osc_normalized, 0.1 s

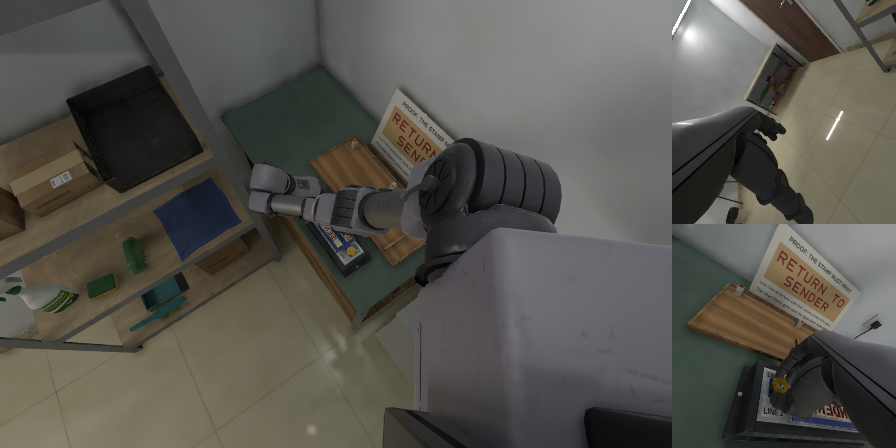R 314 -544 858, -3 -3 -100, -92 -40 4, 20, tips 16 31 124, 22 65 126, 5 66 125, -12 43 55, -28 40 51. L 276 279 932, -1 34 -94, -92 -37 -12, 96, tips 15 12 123, 26 -105 124, 5 -106 125, -16 -106 122, -40 -102 103. Base. Head -83 66. Camera 167 -60 1751, 5 -41 -91, -99 -12 0

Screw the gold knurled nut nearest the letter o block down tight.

[0.000, 0.000, 0.000, 0.000, 0.000, 0.000, 0.89, -0.015, -0.115, 0.048, 0.003, 0.072, 0.027, 0.000, 0.057, 0.028, 0.000, 0.000, 0.000, 0.000, 0.000, 0.000, 0.000, 0.000, 0.000, 0.000, 0.000, 0.000, -1.00, 0.000, 0.000, 0.000, 0.000, 0.000, 0.000, 0.000, 0.000, 0.000, 0.000, 0.000, 0.000, 0.000, 0.000, 0.000, 0.000, 0.000, 0.000, 0.000, 0.000]
